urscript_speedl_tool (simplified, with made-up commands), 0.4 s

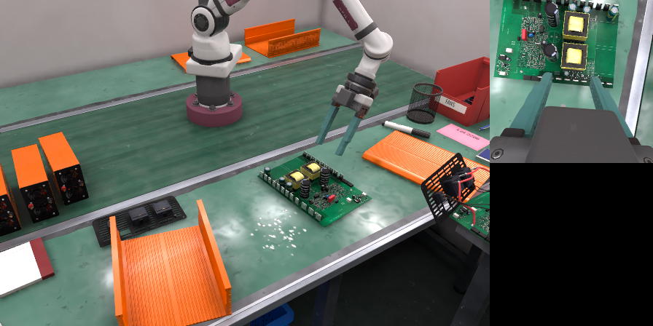R 206 544 850, -38 87 -30, -62 -1 78, 52. Camera 622, 0 58 82, 100 0 0

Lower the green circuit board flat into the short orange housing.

speedl(in_tool([0.066, 0.001, 0.027, -0.01, 0.00, 0.02]), a=5)
rq_move(89)
